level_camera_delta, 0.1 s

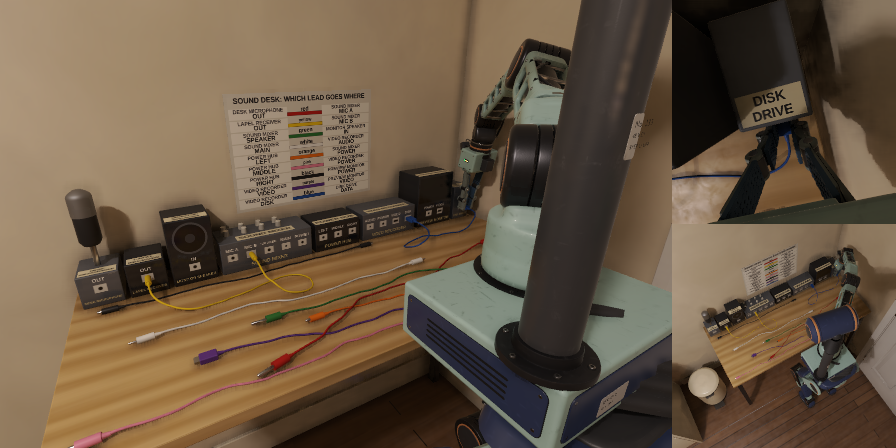R 417 378 1139, -7 98 17, 88 -2 48, 19. Base. Camera 437, -1 36 93, 100 2 0

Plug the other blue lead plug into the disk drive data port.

R501495498500500500515 B500500500
